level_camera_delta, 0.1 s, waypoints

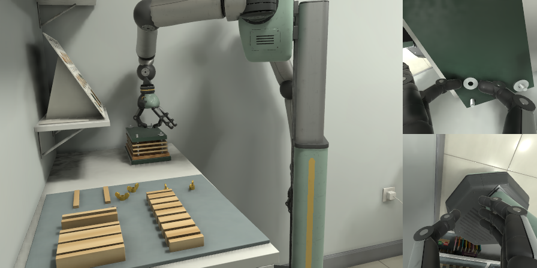R 422 724 1534, -1 100 0, 56 1 -83, 31, tips 0 -25 145, 23 23 146, 0 24 147, -23 23 146. L -224 275 1459, 1 100 0, -98 1 21, 25, tips 0 22 129, 23 -101 131, 0 -21 130, -23 -102 129. Base. Camera 1236, -1 21 98, 100 3 0

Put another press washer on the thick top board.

R499500500501499501499t500500500i500500501m500499500r500500500 L501501499500502500488t500496500i500498498m500506500r500501501 B500500500
